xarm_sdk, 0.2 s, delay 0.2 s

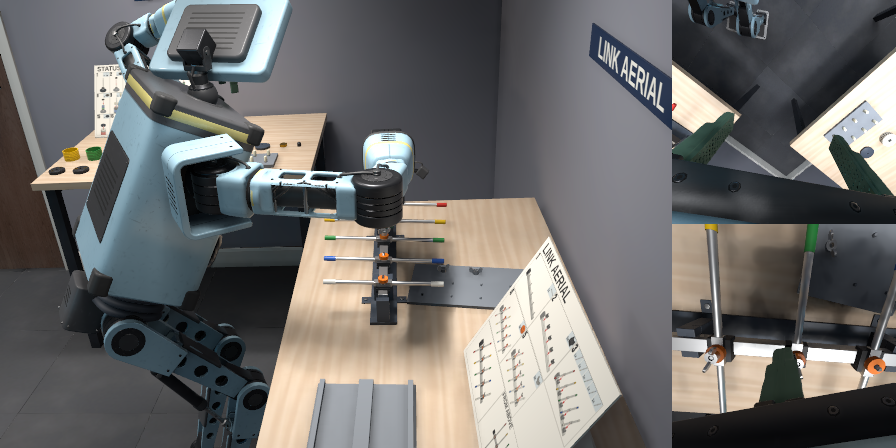R 485 -216 875, -1 0 -100, -21 -98 0, 0. L 290 356 1136, 0 0 -100, 0 100 0, 110. Base. Camera -213 -1485 1628, 36 81 -46, 90 -43 -7
right.set_servo_cartesian([484.9, -216.3, 875.4, -179.9, 0.6, -12.1])
right.set_gripper_position(0)
left.set_servo_cartesian([289.6, 355.8, 1136.0, 180.0, 0.0, -180.0])
left.set_gripper_position(850)
base.move(0.0, 0.0, 0.0)

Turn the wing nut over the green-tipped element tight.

right.set_servo_cartesian([469.3, -223.1, 888.8, -179.8, 0.1, -12.0])
right.set_gripper_position(185)
left.set_servo_cartesian([289.5, 355.8, 1136.2, 180.0, 0.0, -180.0])
base.move(0.1, 0.0, 0.0)
